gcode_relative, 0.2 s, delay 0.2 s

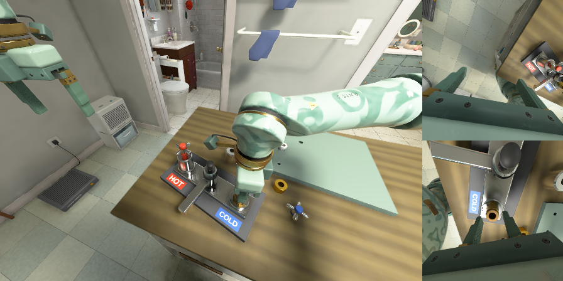R 365 -57 104, -1 -1 -100, 99 -11 0, 44. L 436 369 273, 0 0 -100, 0 -100 0, 110. Base. Camera 181 7 441, 73 6 -69, 8 -100 0

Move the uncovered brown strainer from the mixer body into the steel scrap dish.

T1 G91 G1 X-0.7 Y-0.2 Z-4.2
